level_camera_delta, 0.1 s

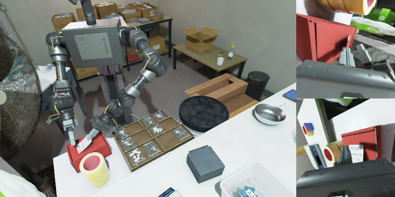R -431 675 520, 16 77 -62, -43 62 66, 0. L -364 695 565, -70 55 -46, -46 -84 -30, 0. Base. Camera 1618, -5 62 78, 100 8 0

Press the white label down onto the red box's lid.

R517526511500501500500 L507517503500500500499 B500500500
